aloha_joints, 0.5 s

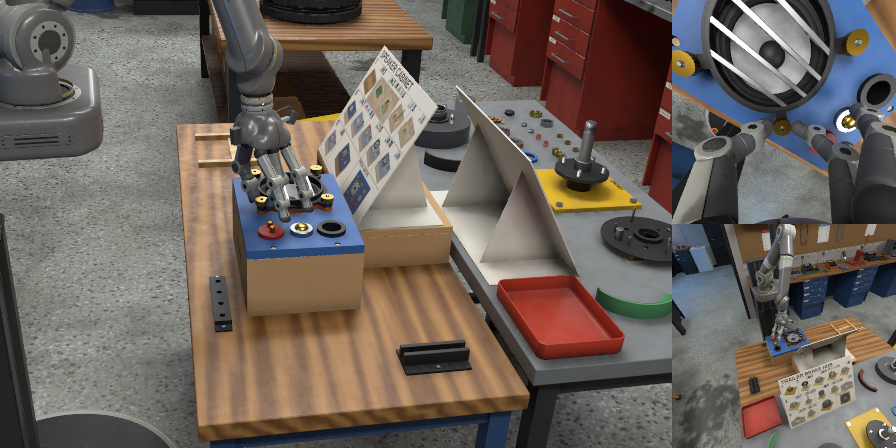R joints -33 36 -37 133 43 25 9, 454 -23 982, 5 -7 -100, 51 -85 9, 23, tips 0 -26 176, 30 94 176, 0 20 178, -30 94 176. Torso joints 918. Base. Camera 169 -1447 1694, 26 84 -47, 96 -27 5
[-0.579, 0.625, -0.637, 2.320, 0.748, 0.433, 0.152, 0.15, 0.000, -0.026, 0.176, 0.030, 0.094, 0.176, 0.000, 0.020, 0.178, -0.030, 0.094, 0.176, 0.918, 0.000, 0.000, 0.000]

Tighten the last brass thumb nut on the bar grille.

[-0.663, 0.572, -0.737, 2.327, 0.640, 0.505, 0.212, 0.20, 0.000, -0.028, 0.176, 0.030, 0.111, 0.166, 0.000, 0.026, 0.178, -0.030, 0.112, 0.166, 0.918, 0.000, 0.000, 0.000]
